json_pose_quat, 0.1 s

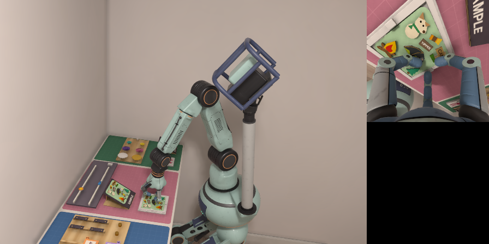R 306 62 18, 3 -12 -99, 23 -96 13, 29, tips 0 -21 132, 21 12 133, -20 11 133. Base. Camera 495 1226 1004, -22 -88 -43, -98 19 11
{"arm": {"position": [0.306, 0.062, 0.018], "rotation": [0.063, 0.991, 0.118, 0.009], "gripper": 0.029, "thumb": [0.000, -0.021, 0.132], "index": [0.021, 0.012, 0.133], "middle": [-0.020, 0.011, 0.133]}, "base": [0.000, 0.000, 0.000]}

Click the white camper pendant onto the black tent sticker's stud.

{"arm": {"position": [0.306, 0.059, 0.022], "rotation": [0.070, 0.991, 0.118, 0.006], "gripper": 0.040, "thumb": [0.000, -0.038, 0.142], "index": [0.020, 0.011, 0.133]}}
